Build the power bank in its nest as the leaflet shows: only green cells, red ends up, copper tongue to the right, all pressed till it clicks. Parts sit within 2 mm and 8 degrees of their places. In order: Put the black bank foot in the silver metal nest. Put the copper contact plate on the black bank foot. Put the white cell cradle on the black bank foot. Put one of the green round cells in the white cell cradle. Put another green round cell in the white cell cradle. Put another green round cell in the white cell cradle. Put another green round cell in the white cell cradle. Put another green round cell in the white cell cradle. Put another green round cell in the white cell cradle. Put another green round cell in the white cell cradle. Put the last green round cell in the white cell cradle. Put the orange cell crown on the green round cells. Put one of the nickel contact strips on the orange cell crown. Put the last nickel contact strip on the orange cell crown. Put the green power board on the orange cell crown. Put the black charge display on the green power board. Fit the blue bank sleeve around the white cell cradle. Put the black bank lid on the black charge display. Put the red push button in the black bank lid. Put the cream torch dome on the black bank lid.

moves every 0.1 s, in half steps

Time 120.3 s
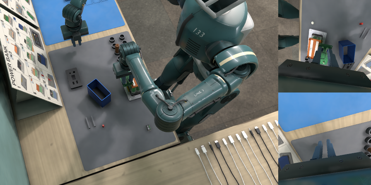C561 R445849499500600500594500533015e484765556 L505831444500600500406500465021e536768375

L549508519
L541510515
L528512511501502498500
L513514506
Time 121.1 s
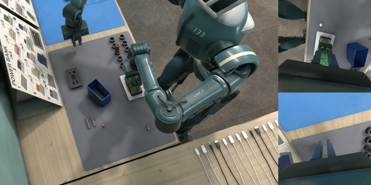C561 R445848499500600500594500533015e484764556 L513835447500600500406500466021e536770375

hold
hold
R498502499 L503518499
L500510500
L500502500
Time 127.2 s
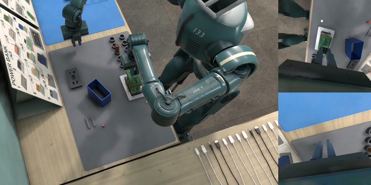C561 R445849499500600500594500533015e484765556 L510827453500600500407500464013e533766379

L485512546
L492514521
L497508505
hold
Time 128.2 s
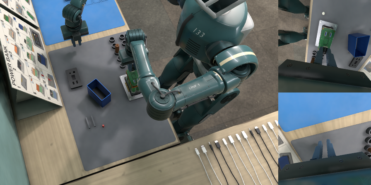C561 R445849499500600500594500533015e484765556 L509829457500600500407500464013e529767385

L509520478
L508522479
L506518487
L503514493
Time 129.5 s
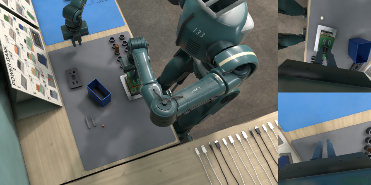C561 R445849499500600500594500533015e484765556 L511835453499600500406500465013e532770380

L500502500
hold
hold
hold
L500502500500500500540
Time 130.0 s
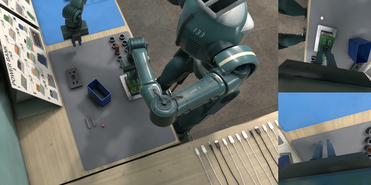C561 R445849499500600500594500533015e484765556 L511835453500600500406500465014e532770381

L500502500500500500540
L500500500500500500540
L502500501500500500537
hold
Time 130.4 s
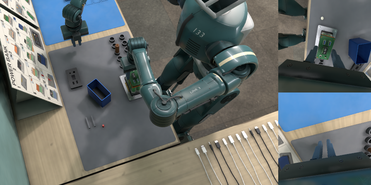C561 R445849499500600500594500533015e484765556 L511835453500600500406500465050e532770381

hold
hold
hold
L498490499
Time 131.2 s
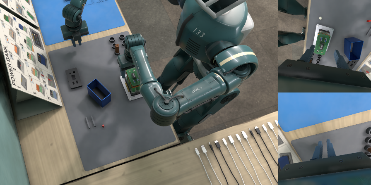C561 R445849499500600500594500533015e484765556 L506828451500600500408500460065e532767380

L423492465500476500500
L408504460500472500500
L404516456500470500500
L407524458500472500500
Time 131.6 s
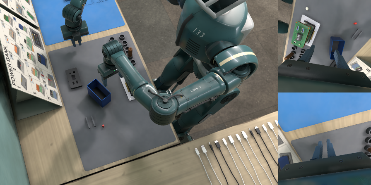C561 R445849499500600500594500533015e484765556 L486830442500600500419501442065e532768381

L414530461500474500500
L434530471499478502500
L462524482499488502500
L482516491499494502500
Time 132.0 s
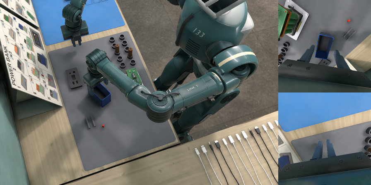C561 R445849499500600500594500533015e484765556 L474835436500600500427501432065e529772385

L493508497
hold
hold
hold
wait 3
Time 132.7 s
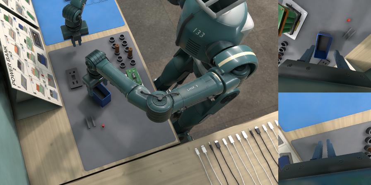C561 R445849499500600500594500533015e484765556 L473836436500600500428500431065e529772385

L502514510
L503530517
L501540512
L500538504
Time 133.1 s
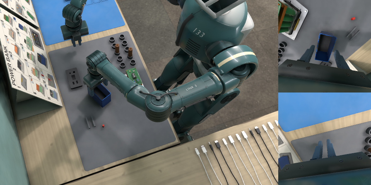C561 R445849499500600500594500533015e484765556 L474841439500600500428500431065e528775387

L502524501
hold
hold
hold
R500500500500500500540 L500500500500500500477
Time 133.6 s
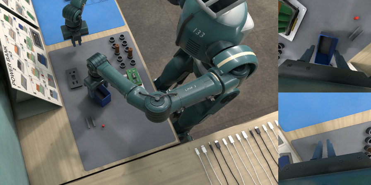C561 R445849499500600500594500533015e484765556 L474844439500600500428500431065e528777387

R500500500500500500540
R500500500500500500540
R500500500500500500538
hold
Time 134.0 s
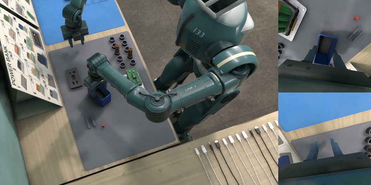C561 R445849499500600500594500533040e484765556 L474844439500600500428500431051e528777387

hold
hold
hold
L500488500
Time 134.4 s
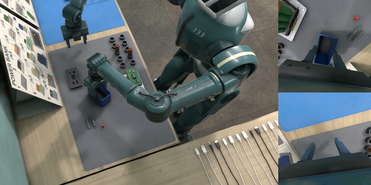C561 R445849499500600500594500533065e484765556 L474844439500600500428500431051e528777387

L502468501500502500500
L515442505500510500500
L536420513500520500500
R500496487 L554408522500528500500
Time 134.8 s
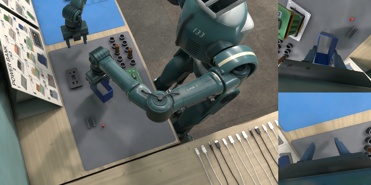C561 R445849499500600500594500533065e484765556 L478833440499600500422500437051e529771385

R500488467 L562406523500532500500
R500482445 L562422523499532497500
R499482428e486490442 L558448523499530497500
R498486412e485492426 L548476521501526498500
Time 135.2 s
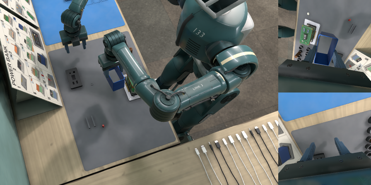C561 R445845488500600500594500533065e482763547 L491816445500600500409499457051e532762381

R497492401e486500413 L531500510501516498500
R500504398 L515510505501508498500
R500516409
R499520424
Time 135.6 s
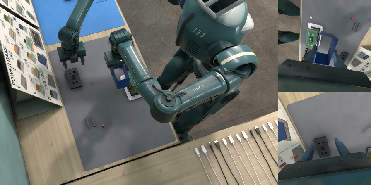C561 R445846467500600500594500533065e480766528 L496817447500600500406500465051e533762381

R500518440
R501512461
R500506482
R499502497 L502500501
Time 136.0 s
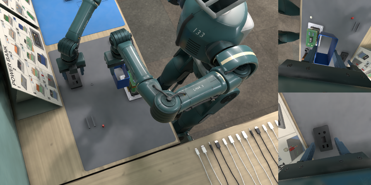C561 R445849458500600500594500533065e480769519 L496817447500600500406500465051e533762381

hold
hold
hold
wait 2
L517502506
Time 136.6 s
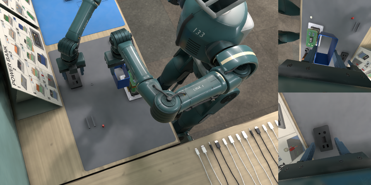C561 R445849458500600500594500533065e480769519 L496817447500600500406500465051e533762381

L538504514
L552506521499502502500e504492497
L554506522e503490499
L549512519
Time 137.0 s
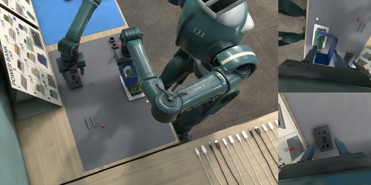C561 R445849458500600500594500533065e480769519 L506818450499600500406499466051e533761380

L536516513501500498500
L519520507
L505522503
L502522501
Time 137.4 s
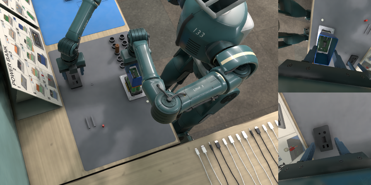C561 R445849458500600500594500533065e480769519 L511822452500600500406500465051e533763380

L500518500
L500510500
hold
hold
hold
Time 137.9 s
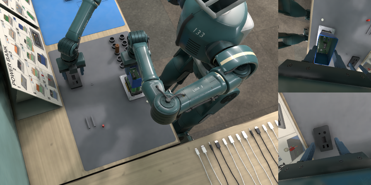C561 R445849458500600500594500533065e480769519 L511825452500600500406500465051e533764380

hold
R498512499 L500518500
R496524498500498500500 L500540500
R498530499 L500552500
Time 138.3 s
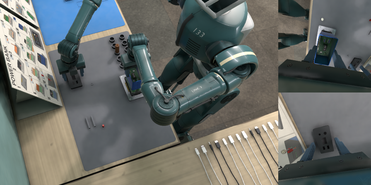C561 R444852457500600500594500534065e480771518 L511831452500600500406500465051e532767380

R497526501 L500550500
R499516502 L502538501
L500524500
L500518500
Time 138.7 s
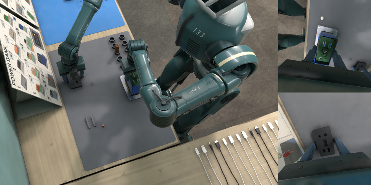C561 R444855458500600500594500534065e480773518 L511838452500600500406500465051e532771381

L501518498
L501524498
L501530498
L503530499
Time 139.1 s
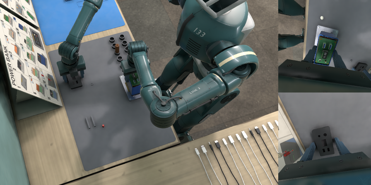C561 R444855458500600500594500534065e480773518 L511841452500600500406500465052e532773380

L504528497
hold
L504522497
L503510499
L500498500
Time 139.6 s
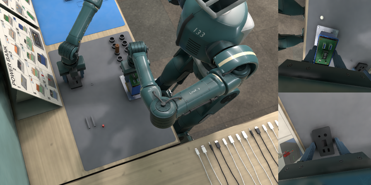C561 R444855458500600500594500534065e480773518 L511841452499600501406500465051e532773380

L500496500
hold
hold
hold
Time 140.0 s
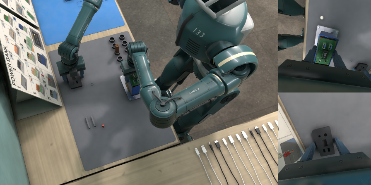C561 R444855458500600500594500534065e480773518 L511841452500600500406500465051e532773381

R500500500500500500477 L502496501500500500511
hold
L500498500
hold
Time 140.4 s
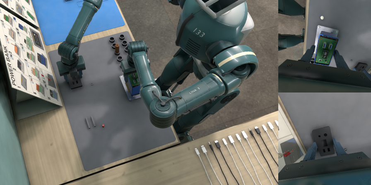C561 R444855458500600500594500534051e480773518 L511840452500600500406500465062e532773380

L500498500
L500480500
L501460498
L499448493500504500500
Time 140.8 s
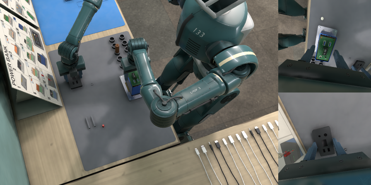C561 R444855458500600500594500534051e480773518 L511834452500600500406500466062e532770380

L495444482500512500500
L490464457498526499500
R500498500 L484486432498542499500
R505484498 L477498409501556498500
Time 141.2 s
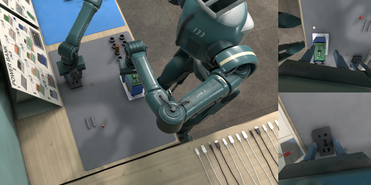C561 R444854458500600500594500534051e480773518 L508828441500600500400500490062e537767373

R512468497 L473504394501566498500e559502437
R536456491 L473516389498568499500
R562454486 L476530393497568501500
R580452481 L475540395500566500500
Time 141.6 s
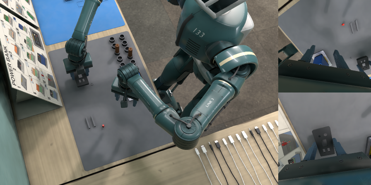C561 R454845455499600500594501534051e480766521 L502832417500600500408500540062e550769361

R590450479e506448505 L475546395500566500500
R595448477e509448500 L476548397498566499500
R595448477e511454496 L477548400498564499500
R595448477501498498500e513456491 L476548402500562500500
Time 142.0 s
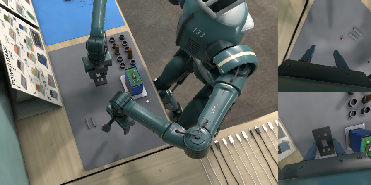C561 R475834451500600500594500534051e482755521 L496843394501600500438500579062e558774355

R595450477e514458485 L479544405499560502500
R590464479e514466480 L483534430499546502500
R580478481498500499500 L489522455498530499500
R553494486 L494510480498514499500
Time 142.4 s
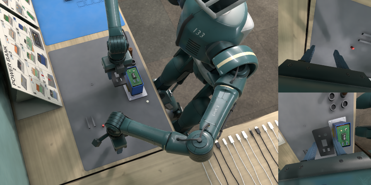C561 R494827446500600500594501535051e485747517 L493850380501600500464500593062e561777353

R528504493
R512506497
hold
hold
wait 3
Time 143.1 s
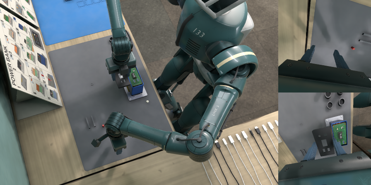C561 R496828446500600500594500535051e485747516 L493850380500600500465500594062e561777353

hold
R519502507
R540504515
R553506519
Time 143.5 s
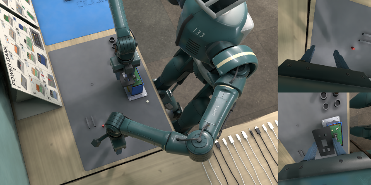C561 R502828448500600500594500535051e485746516 L493850380500600500465500594062e561777353

R555508520
R543514516
R527520509
R513520504
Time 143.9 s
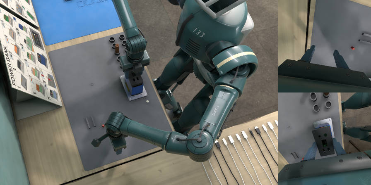C561 R510832451500600500594500535051e486746515 L493850380500600500465500594062e561777354

R504518502
R500522500
R500524500e500504491
R499518502e501502494
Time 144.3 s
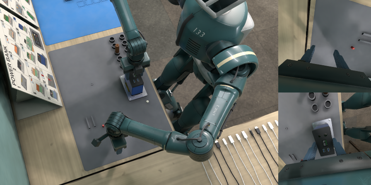C561 R511835451500600500594500535051e486747514 L493849381500600500465500594062e561777354

hold
hold
R499514502
R500508500
R498502499
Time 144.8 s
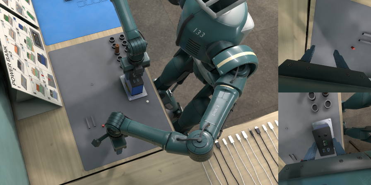C561 R511835451500600500594500535051e486747514 L493850380500600500465500594062e561778354

R498500499
hold
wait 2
R498500499500500500519 L500500500500500500463
hold
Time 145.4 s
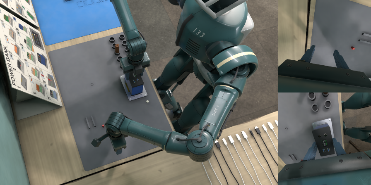C561 R510835451500600500594500535055e486747514 L493849380500600500465500594060e561777353

hold
hold
hold
hold
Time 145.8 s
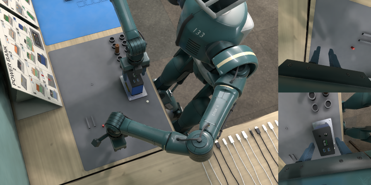C561 R510835451500600500594500535070e486747514 L493849380500600500465500594025e561777353

hold
hold
R500490500 L495498506
R498470504 L487494518
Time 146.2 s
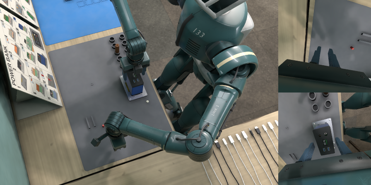C561 R510833451500600500594500535070e486746514 L492849381500600500465500594025e561777354

R487460518 L475488539
R470462539 L462488561
R451468561 L452494572
R437474581 L452504572
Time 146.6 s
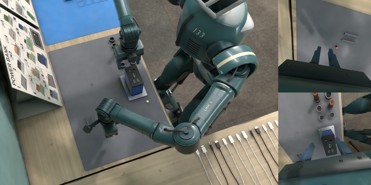C561 R502825461500600500594500535070e486743527 L484847395501600500465500594025e551778360

R430476590e508496613 L464510556
R428474594e517498612 L479512534
R431474593 L490508515
R428476594 L497504505
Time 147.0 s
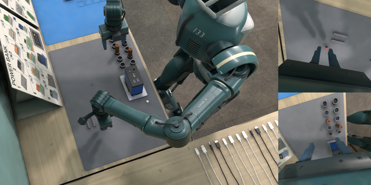C561 R486819482500600499594500535070e489744552 L479849402501600500465500594025e544779366

R426476593
R430478590
R441480576e529510556
R458486555
